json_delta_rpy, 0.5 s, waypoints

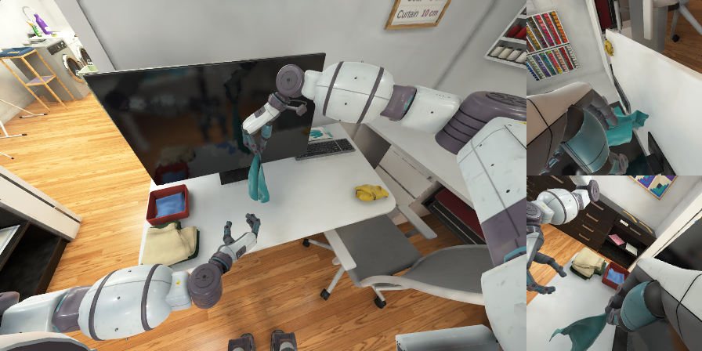R 617 -30 648, 0 0 -100, -12 99 0, 0, tips 21 52 153, 30 63 155, 10 60 154. L 431 58 444, 93 18 -33, -19 98 1, 55, tips 21 -20 153, 30 -96 155, 6 -96 154. Base. Head -5 48. Camera 105 -7 1073, 67 -6 -74, -9 -100 0

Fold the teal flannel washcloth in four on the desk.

{"right": {"position": {"x": 0.0, "y": -0.1, "z": -0.2}, "rotation": {"roll": -0.1, "pitch": 0.1, "yaw": -11.7}, "thumb": {"thumb_x": 5.0, "thumb_y": 35.2, "thumb_z": -16.7}, "index": {"index_x": -2.4, "index_y": -26.1, "index_z": -12.7}, "middle": {"middle_x": -3.2, "middle_y": -10.7, "middle_z": -6.5}}, "left": {"position": {"x": 6.9, "y": -11.6, "z": -4.4}, "rotation": {"roll": -0.1, "pitch": -0.9, "yaw": 0.0}, "thumb": {"thumb_x": 0.1, "thumb_y": 0.3, "thumb_z": 0.0}, "index": {"index_x": -0.1, "index_y": 0.5, "index_z": 0.0}, "middle": {"middle_x": 0.0, "middle_y": 1.0, "middle_z": 0.0}}, "base": {"forward": -0.1, "left": 0.0, "turn_left": 0.0}}
